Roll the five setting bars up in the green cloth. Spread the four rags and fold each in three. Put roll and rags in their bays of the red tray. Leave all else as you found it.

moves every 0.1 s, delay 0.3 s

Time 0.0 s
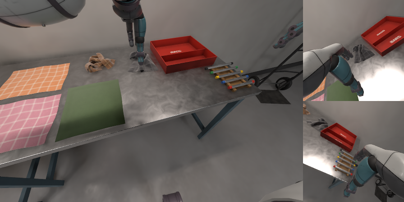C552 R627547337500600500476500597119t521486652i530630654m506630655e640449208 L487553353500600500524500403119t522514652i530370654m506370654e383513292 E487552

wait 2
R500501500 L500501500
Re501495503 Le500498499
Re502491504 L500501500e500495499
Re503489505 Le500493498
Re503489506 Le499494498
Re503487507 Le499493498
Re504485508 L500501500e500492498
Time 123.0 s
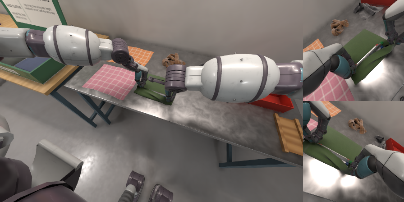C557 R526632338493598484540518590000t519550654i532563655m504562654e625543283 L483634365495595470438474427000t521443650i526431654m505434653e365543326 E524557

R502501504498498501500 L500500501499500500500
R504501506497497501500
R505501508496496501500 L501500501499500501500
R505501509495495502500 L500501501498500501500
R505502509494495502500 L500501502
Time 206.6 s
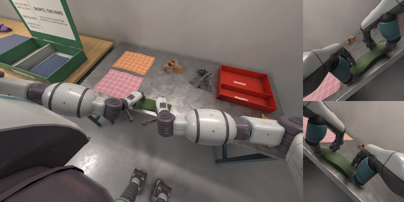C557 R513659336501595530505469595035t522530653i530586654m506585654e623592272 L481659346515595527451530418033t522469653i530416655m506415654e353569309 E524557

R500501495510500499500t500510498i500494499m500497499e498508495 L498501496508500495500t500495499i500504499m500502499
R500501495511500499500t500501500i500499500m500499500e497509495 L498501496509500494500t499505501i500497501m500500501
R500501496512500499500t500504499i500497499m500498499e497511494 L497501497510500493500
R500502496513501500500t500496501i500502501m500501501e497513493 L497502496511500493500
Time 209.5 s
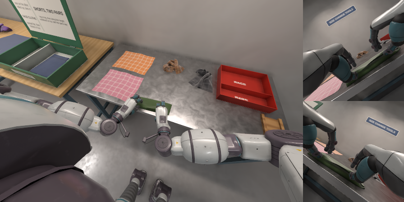C557 R514658333503572569504430572015t522542652i530575654m506578654e621604264 L479657344535572560464569438020t521464653i530423654m506423654e352577302 E524557

R501500500t499496501i500503501m501500500 Lt501493498i500505499m500504499
Rt500502500i500499500m500498500 Lt500500501i500501501m500502501
Rt500498502i500500501m500498501 Lt500499500i500501500m500501500
Rt501506499i500496499m500498499 Lt501490497i500506498m500504499
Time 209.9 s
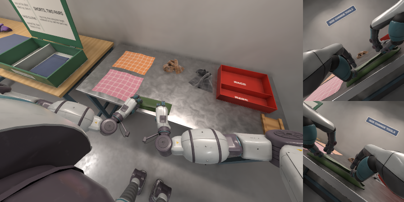C557 R514657333503572569504431572001t523550650i530570653m506573653e621603264 L479657344535572560464569438013t522458652i530426654m506425654e352577302 E524557

Rt499496501i500503501m500500501 L500500501t499501501i500500501m500501500
Ri500501500 Lt500496499i500503499m500502499
Rt499496501m500500501 Lt501490497i500507498m500504499
Rt500499501m500498500 Lt499502501i500500501m500501500
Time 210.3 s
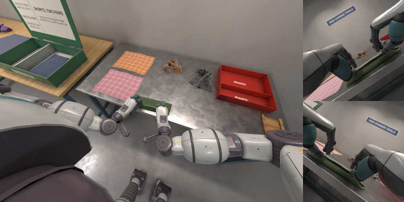C557 R514657333503572569504430572005t522546652i530572654m506572654e622603264 L479657344535572560464569438008t522456652i530428654m506427654e352577302 E524557

R501501499t500503501i500497501m500495500 L500501499t499502502i500500502m500503501
R501502499t500504500m500495499 Lt499503502i500501501
Rt500505500i500495500m500494500 L499501499t500499501i500505500m500503501
Rt500505500i500493500m500495500 Lt500496500i500506500m500504500
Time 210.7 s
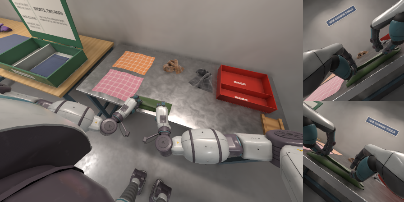C557 R514657333503572569504430572008t521544653i530573654m506573655e622603264 L479657344535572560464569438000t522448651i530433653m506431653e352577302 E524557

Rt500504500i500493500m500495500 Li500505500m500505500
Rt500505500i500493500m500495500 Lt500495500i500505499m500505500
Rt500506500i500494499 Lt500495500m500504500
Rt501509497i499492497m500498499 Lt500494500
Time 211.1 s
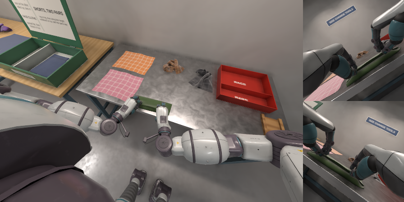C557 R515658333503572569504430572000t521549653i530568655m506566655e622604264 L479658344535572560464569438000t521451653i530435655m506434655e352577302 E524557

Rt502521492i499484494m500494496 Lt502487495i499511496m500504498
Rt504532486i498477490m501490494 Lt503474489i498519492m501508495
Rt505536484i498477489m501489494 Lt505465483i498525488m501512493
Rm501491495 Lm501510494
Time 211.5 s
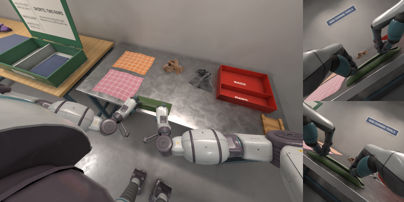C557 R515658333503572569504430572000t521550654i530565656m506562655e622604264 L479658344535572560464569438000t521450654i530436655m506438655e352577302 E524557

Lm501510495
Lt506467485
Li498524489
hold
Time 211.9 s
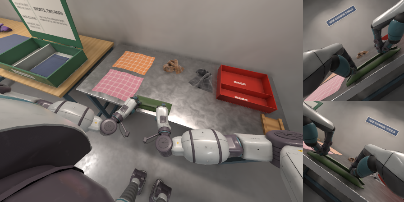C557 R515658333503572569504430572000t520553653i530562655m506559653e622604264 L479658344535572560464569438000t520448653i529437655m506441653e352577302 E524557

hold
hold
hold
hold
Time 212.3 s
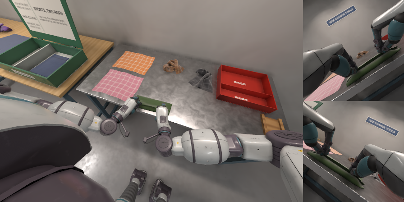C557 R515658333503572569504430572000t520553653i530562655m506559653e622604264 L479658344535572560464569438000t521448653i531438655m507440654e352577302 E524557

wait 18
R500498501497500501500 L501498501498500501500
R501495502495500502500e504492503 L501496502495500502500
R502492503492500503500e506487504 L502493504492500503500
R502492504490500503500 L502491504490500504500
R502491505489500504500 L502490504489500504500
R502491504489500504500 L501492503489500504500
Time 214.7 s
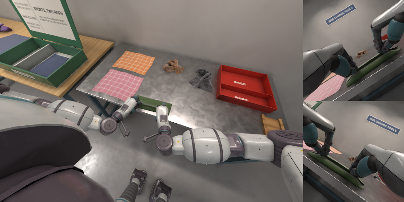C557 R515657333503574568504432574000t520553653i530562655m506559653e623602264 L479657344535573558463568437000t521448653i531438655m507441654e351576302 E524557

R501493503491500503500 L501493504491500503500
R500495502494500502500e504490504 L501494503493500502500
R501497502497500501500
Lt500501500i499500500m499496501
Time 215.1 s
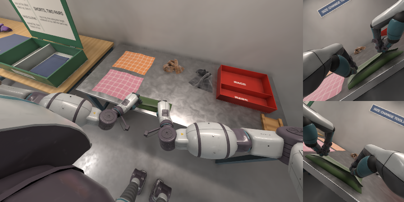C557 R515654334499582557508444582000t520553653i530562655m506559653e626597265 L480654345530583547460556428000t521448653i531438655m507441654e350570303 E524557

R500501500499500500500t501498500i500501500m500505501 Lt500502500i500497500m498495501
R500500500i500503500 Li500496500m498495501
Rt500498499m499505501 Lt500500499m499497501
Rt500502498i500499499m499502500 Lt501498499i500497500m500499500
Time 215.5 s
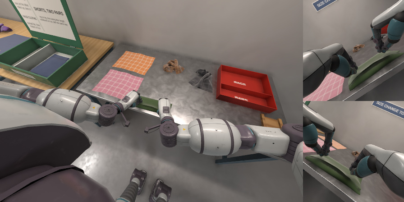C557 R516653335497586550509450586000t520553653i530562655m506559653e627595266 L480653346528587540459549423000t521448653i531438655m507440654e350568304 E524557

Rt501504498i500498499m500499500 Lt501497499
Rt502509497i500494498m501497499 Lt501496499i500498500m501501500
Rt501503499i500498499m501499500 Lm501501500
Rt501502500 Lt501496499
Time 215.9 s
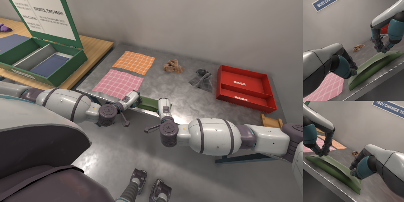C557 R516653335497587550509451587000t520551653i531566655m505564654e627594266 L480653346528587541459549423000t520452653i530438655m505435655e350568304 E524557

Li501497500
Rm500499500 Li501497500
Li501497500
Li500497500
Li500497500
Li500497500
Li501497500
Li501496500
Li501496500
Li500496500
Lt501497499i500496500
Li500496500
Li501496500
Li501497500
Li501497500m500500499
Li500497500
hold
Lt501496499i500497500
Li501497500
Li501497500m500501500
Li501497500
Li500497500
Lt500497499i500496500
Li500496500
Rt501501500i500499500m500501500 L500500500499501501500t500499499i501491502m500498500
R499500500498499500500t501493500i500507501m500508500 L501500500498501502500t501506500i502488502m500491501
R499500501496499499500t501484500i501519502m500512500 L502499500497501503500t501515500i501480501m500486500
R499500501494499498500t500480500i500516501m500517500 L502500499496500504500t501518500i500481500m500486500
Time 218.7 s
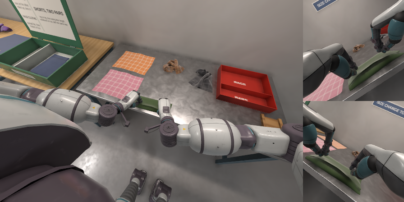C557 R516653335497587550509451587000t520552653i531565655m506564655e627594266 L480653346528587541459549423000t519451653i531438655m506437654e350568304 E524557

R498500501493499498500t500485500i499513499m500514500 L502500499495501505500i499484499m500487500
R497500501492499499500 L503500499494501505500t500506500i499492499e503496507
R497500501491499499500i499502499 L503499500494501505500i499497499
R497500501491499498500t501500501 L503500500494501506500t501500500
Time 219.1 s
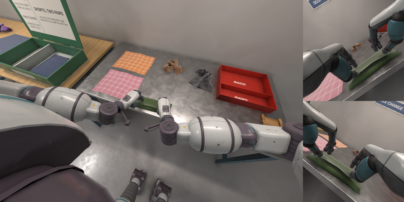C557 R515653335498589545508455589018t521539653i532580656m506575654e627593267 L480653346525590537456544422019t520463653i532423656m506424654e350567304 E524557

R498500501492499498500e497488511 L503501500494501506500
R498500501492499498500 L502501500494501505500
R499500502493499499500 L502500500495501504500t500499501i500501500
R499502501493499499500 L501501499495501504500
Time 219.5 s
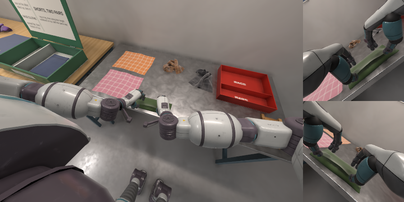C557 R514653335499594534505466594032t521531653i530584655m506584654e626590271 L481653345519594529452534419033t520469653i530415655m506416654e351566307 E524557

R500502501495499499500 L501501500496500503500
R500503501496500500500 L501503501497500503500
R500506500496500500500 L501506501497500502500
R499508500497500500500 L500507500497500502500
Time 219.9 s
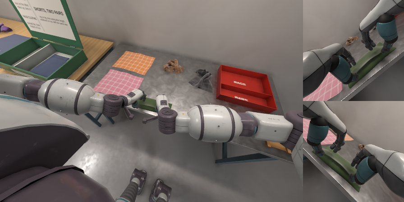C557 R514654335501597526504474597032t521532654i530584655m506584654e625587274 L482654345513597522449526418032t521469653i530416655m506416654e353566309 E524557

R499509501498500500500 L500508500497500501500
R500509500498500500500 L500509500498500501500
R501508500498500500500e500500502 L500509500498500501500
R501507500498500501500e500499502 L500507500
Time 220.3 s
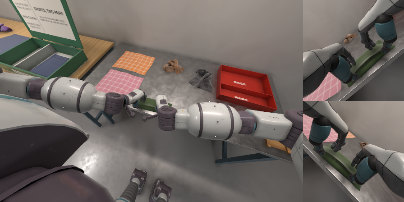C557 R514656335501598519503481598032t521532654i530584655m506584654e624586275 L482656345509598517448519416031t521468654i530416655m506416654e354567310 E524557

R500505501e500500501 L500504501
R500502501499500500500e499500500
hold
hold
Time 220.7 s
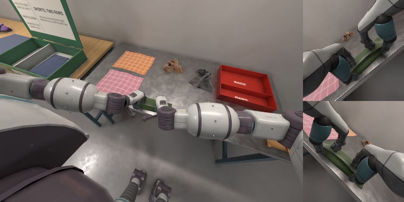C557 R513659335501599517503483599032t521532654i530584655m506584654e624587275 L482659344508599514448516416031t521468654i530416655m506416654e355569311 E524557

hold
R500499501498500500500t500502500i500499500 L501500501498500502500t500498499i500501500
R500498502496500500500t500506498i500496499m500499499 L502499502496500503500t501493498i499504499m500501499
R500498504495500500500t500502500i500498500m500499500 L502498503495500503500t500498500i500502500m500501500
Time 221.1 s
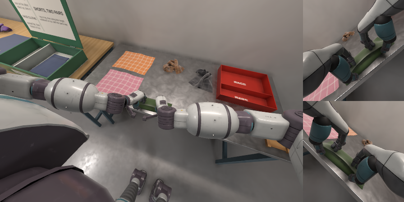C557 R514660335501599516503484599032t521532654i530584655m506584654e624587275 L482660345508599514448516416031t521468654i530416655m506416654e355569311 E524557

R501499504494500500500t500504500i500496500m500496500 L502499504495500503500t500497500i500504500m500504500
R501499504494500500500i500496501 L502499504495500503500i500504501
R500499504494500501500t500504500i500495500m500496500 L502499503495500503500t500496500i500505500m500504500
R500499503495500501500t500503500i500496500m500496500 L502498502495500503500m500504500
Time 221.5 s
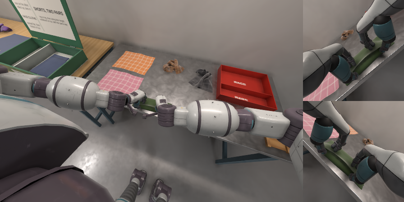C557 R513660336501599511503489599026t522536653i530581654m506583654e623585276 L482659345505599510448511415025t522464652i530419654m506417654e356569313 E524557

R500498503495500500500t500504500i500496499m500496500 L502499502496500503500t500497499i500504499m500501500
R500499503i500497500m500496500 L502500502t501487497i500510497m500504499
R500500503t500506498i500495498m500498499 L501500503t500499500i500503500m500502500
R500501502t501518494i499487496m500495498e499497502 L501500503t500499501i500502501m500504501
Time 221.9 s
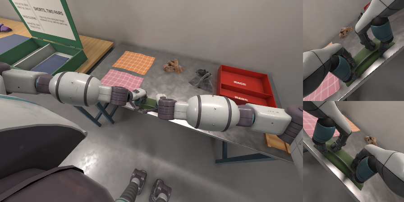C557 R514659337500600503503497600019t522539653i530577655m506579654e623583278 L483659346501600502448503415019t522461653i530423655m506422654e358569315 E524557

R500500502t503529489i499481493m500491497 Lt499502502i500500502m500503501
R500499502501500500500t503526489i499483493m500491496 L501500501t500499501m500504500
R500500502502500500500 L501501501501500499500t500496500i500504500m500505500
R500500501502500500500t503523490i500483493m500497499 L501500501502500498500t500495500i500506500m500505500
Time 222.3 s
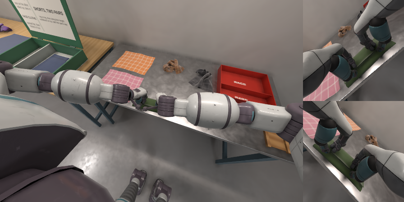C557 R514659338500600500504500600010t522544652i530572654m506575654e623582279 L483659347499600501448500415008t522455652i530429654m506425654e359569316 E524557

R500501500502500500500 L500500500502500499500t500495500i500506500m500505500
R500500500t504523490i500482493m501497500 L500500500t500496500i500507499m500505500
R500500500501500500500t504523490i499481493 Lt500495500i500507499m500505500
Lt500494500m500505500
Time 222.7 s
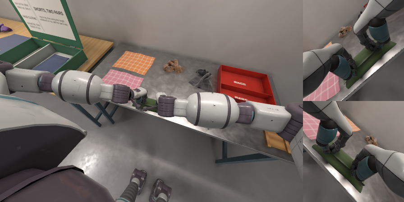C557 R514659339500600502503498600000t521551650i529569653m506567650e623582279 L484659348501600502448502415003t522454653i530432655m506430655e359569316 E524557

Rt504524490m500496499 Lt500495498m500501499
Ri498481492 Lt501481493i499514495m500506497
Ri498480492 Lt503469487i498521491m500510495
Rt504525489m500496498 Lt504462484i498524489m501512495
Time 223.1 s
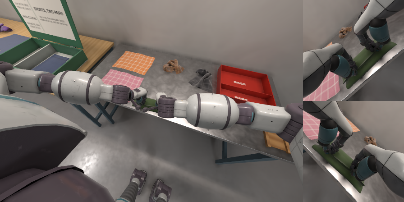C557 R514659339500600504503496600000t521552651i531568654m507566651e623583279 L484659348501600503448503415000t522453655i530436655m506436655e359569316 E524557

Rm500496498 Lm501510495
Rt505526488i501479491m500495498
R501499501 L499501501501500500500
R501497502 L499499501
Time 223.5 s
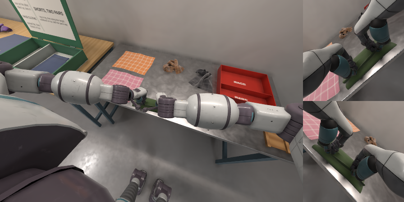C557 R514659339500600504503496600000t520552651i528568654m506566651e623583279 L484659348502600503448503415000t520451654i531438655m505438654e359569316 E524557

R501495502 L500496502
R501493503t504525489 L500493503
R502491503 L500491504
R502491503 L501491504
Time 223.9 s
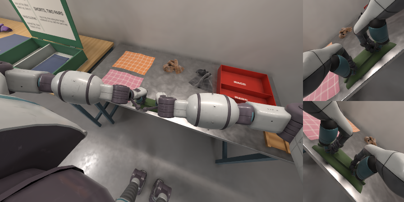C557 R514659339500600504503496600000t521553651i533567654m506565652e623582279 L484658348501600503448503415000t517450653i530439655m505436655e359569316 E524557

R502491503t504525489e502492503 L501491504
R502491503e502491503 L501492503
R502492503m501495498 L500493503
R502495502 L500494502
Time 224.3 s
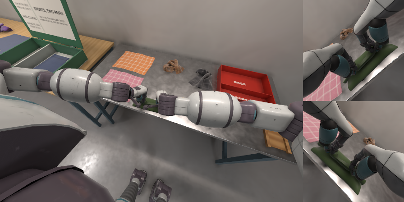C557 R514656340500600504503496600000t521553651i534567654m506565652e623581279 L485656349501600503448503415000t517450653i529439654m505436655e359568316 E524557

R501497502t504525488 L500496502
R501498501 L500498501
hold
hold
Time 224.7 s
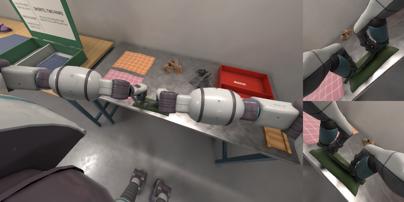C557 R515652341500600504503496600000t521553651i534567654m506565652e624578280 L485652350501600503448503415000t517449653i529439654m505436655e359567316 E524557

hold
R501498502 L500498502
R502496505501500500500 L501496505501500500500
R504494508 L501494508502500499500e501495502
R505493509502500499500 L502493509
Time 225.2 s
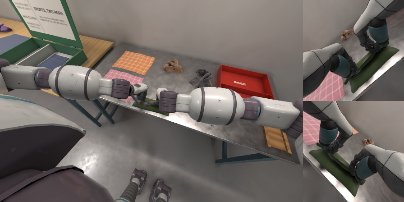C557 R515652342500600504503496600000t521553651i534567654m506565652e624578280 L485651351501600503448503415000t517449653i529439654m505436655e359567317 E524557

R505492510502500499500 L502493510502500500500
R504493510502500499500 L502494511502500500500
R505495511502500499500 L502495512502500499500
R505497511502500499500e501494502 L502496512502500499500
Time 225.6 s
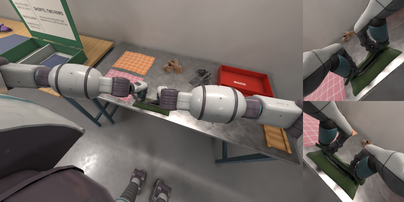C557 R516649344501600505503495600000t521553651i534567654m506565652e624576280 L486649353502600505448506415000t517450653i529439654m505436655e359566317 E524557

R505499511502500499500 L502499512502500500500
R505501511503500499500 L502501512503500500500
R506503512503500499500 L503503512503500499500
R506505512503500499500 L503505513503500499500
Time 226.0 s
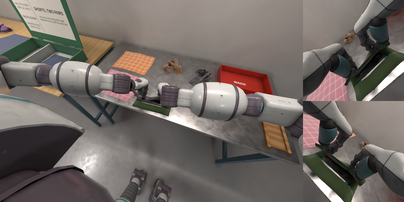C557 R517647349502600508503492600000t521553651i534567654m506565652e624575281 L487647358503600508448508415000t517450653i529439654m505436655e360566318 E524557

R506505512503500499500 L503505513503500499500
R505507512503500499500e499502501 L503506513503500499500
R505507512503500499500e499501501 L502507513503500499500
R505508512503500499500e498502500 L502508513503500500500
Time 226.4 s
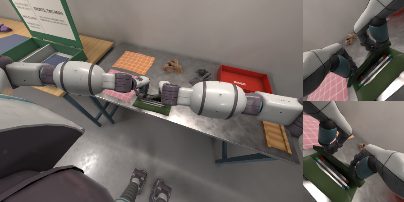C557 R519647354503599512503488599000t521553651i534567654m506565652e624575281 L489648363504599511448512415000t517450653i529439654m505436655e361567319 E524557

R505507512 L503507511503500500500
R505507510 L502507510
R505508509 L502508510
R504508509 L501507510
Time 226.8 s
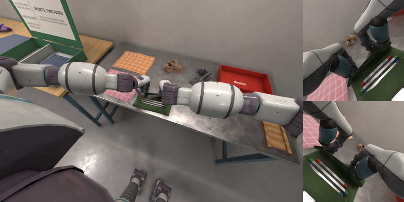C557 R520650358504599515503485599000t521553651i534567654m506565652e623575281 L490650367505599515448515416000t517449653i529439654m505436655e363569320 E524557

R504509509 L501509509
R504509509 L501510509
R504509508 L502510509
R505510508 L502510509
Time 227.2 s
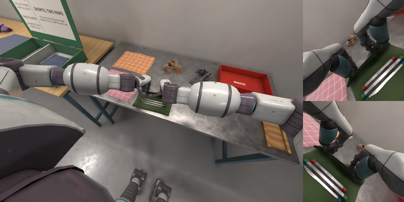C557 R522653363504599516503483599000t521553651i534567654m506565652e622577282 L492653372505599516448517416000t517449653i529439654m505436655e365572322 E524557

R504510508e498502502 L501510509e504502504
R503510507e497502502 L501510507
R503509507e498503501 L500508507
R503508505e498503500 L500508506
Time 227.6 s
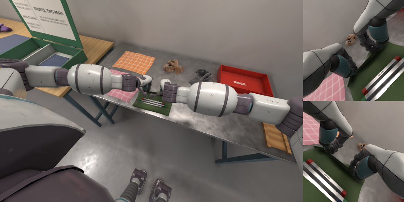C557 R523657367504599516503483599000t521553651i534567654m506565652e622579282 L493657376505599516448517416000t517449653i529439654m505436655e367574323 E524557

R503507503 L500507504
R502505503 L500505503
L499504502500500500500
hold
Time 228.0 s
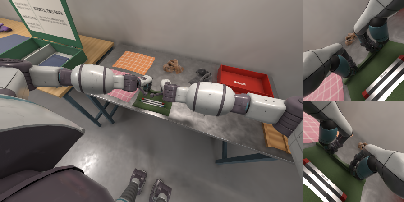C557 R523660369504599517503483599000t521553651i534567654m506565652e620579283 L493660379505598517448517416000t517449653i529439654m505436655e369575324 E524557

hold
hold
hold
hold
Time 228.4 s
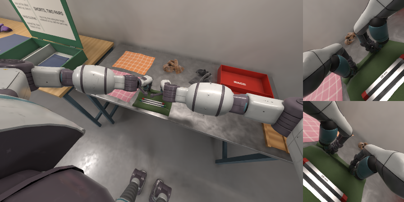C557 R523661370504599517503483599000t521553651i534567654m506565652e620580283 L494662379505598517448517416000t517449653i529439654m505436655e369576324 E524557

hold
hold
hold
Rt504523490i495481492 L499500500500503500500
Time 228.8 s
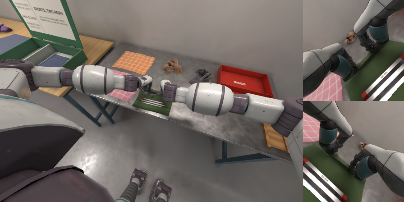C557 R523661370504598517503483599000t521553651i534567654m506565652e620580283 L494662380505598517448517416000t517449653i529439654m505436655e369576324 E524557

R502500500t502512495i496488495m500499499 L499500500500505500500
Rt501495501i498502500m500506502 L498501501500507500500
R502499500t501493502i498502500m499505502 L498501501500509500500
Rt501488502i498506500m499508502 L498501501500511500500
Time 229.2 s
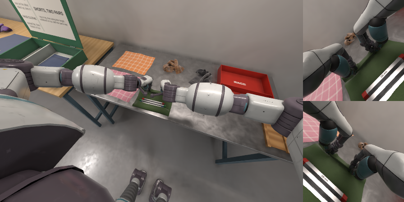C557 R523661370504598517503483599000t521553651i532568654m506565652e620580283 L494661379506598516446517418000t517449653i529439654m505436655e369575324 E524557

R501498500t500491502i498504500m500503501 L499500500500512500500
R500494499t500493501i500506500m500505501 L500500500500512500500
R499488499t500494500i500507500m500506500 L500500500500511500500
R499483499t500492500i500509500m500509500e503490503 L500501500500511500500
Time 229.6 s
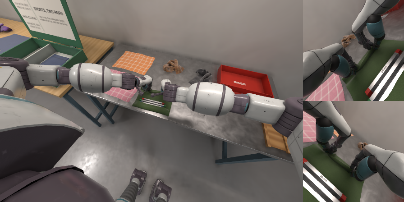C557 R524661370504598517503483599007t522544653i530572654m505572654e620580282 L493662380508598516436517425000t517449653i529439654m505436655e367573323 E524557

R499480499t500490500i500510500m500511500e503488503 L499500500499510499500
R500482499t500489500i500511500m500511500e503489502 L499500500499508499500
R499487499t500488500i500511500m500511500e501492501 L500499501500505500500
R498495497t500488500i500511500m500511500e500497501 L500501500500503500500
